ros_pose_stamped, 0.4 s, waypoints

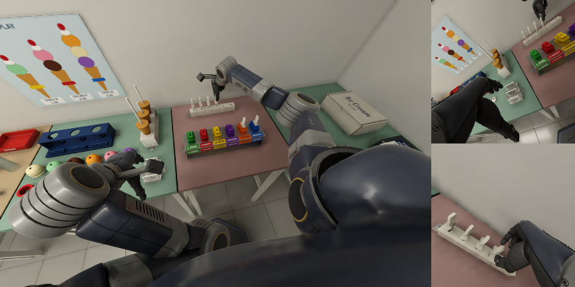R 717 -265 927, 0 0 -100, 99 -13 0, 15, tips 15 25 124, 15 66 125, 6 43 74, -10 40 66, -21 39 60. L 327 117 1025, 0 0 -100, -100 0 0, 96, tips 15 12 123, 21 -106 124, 4 -106 125, -13 -107 122, -28 -104 102. Base. Camera 101 -27 1421, 54 -21 -82, -36 -93 0
right_pose: {position: {x: 0.7170, y: -0.2652, z: 0.9273}, orientation: {x: -0.752, y: -0.659, z: 0.000, w: 0.000}}
right_gripper: {position: 0.0147}
right_thumb: {thumb_x: 0.0149, thumb_y: 0.0250, thumb_z: 0.1244}
right_index: {index_x: 0.0152, index_y: 0.0659, index_z: 0.1252}
right_middle: {middle_x: 0.0061, middle_y: 0.0434, middle_z: 0.0742}
right_ring: {ring_x: -0.0099, ring_y: 0.0402, ring_z: 0.0658}
right_little: {little_x: -0.0214, little_y: 0.0387, little_z: 0.0596}
left_pose: {position: {x: 0.3274, y: 0.1173, z: 1.0246}, orientation: {x: 0.707, y: -0.707, z: -0.001, w: 0.000}}
left_gripper: {position: 0.0960}
left_thumb: {thumb_x: 0.0150, thumb_y: 0.0120, thumb_z: 0.1231}
left_index: {index_x: 0.0211, index_y: -0.1057, index_z: 0.1242}
left_middle: {middle_x: 0.0040, middle_y: -0.1062, middle_z: 0.1253}
left_ring: {ring_x: -0.0126, ring_y: -0.1069, ring_z: 0.1215}
left_little: {little_x: -0.0282, little_y: -0.1044, little_z: 0.1022}
base: {forward: 0.0000, left: 0.0000, turn_left: 0.000}

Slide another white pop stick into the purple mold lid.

right_pose: {position: {x: 0.7167, y: -0.2646, z: 0.9192}, orientation: {x: -0.752, y: -0.659, z: 0.000, w: 0.000}}
right_gripper: {position: 0.0038}
right_thumb: {thumb_x: 0.0149, thumb_y: 0.0324, thumb_z: 0.1244}
right_index: {index_x: 0.0162, index_y: 0.0567, index_z: 0.1257}
right_middle: {middle_x: 0.0060, middle_y: 0.0437, middle_z: 0.0742}
right_ring: {ring_x: -0.0099, ring_y: 0.0402, ring_z: 0.0659}
right_little: {little_x: -0.0210, little_y: 0.0389, little_z: 0.0597}
left_pose: {position: {x: 0.3272, y: 0.1173, z: 1.0247}, orientation: {x: 0.707, y: -0.707, z: -0.002, w: 0.000}}
base: {forward: 0.0001, left: 0.0000, turn_left: 0.000}
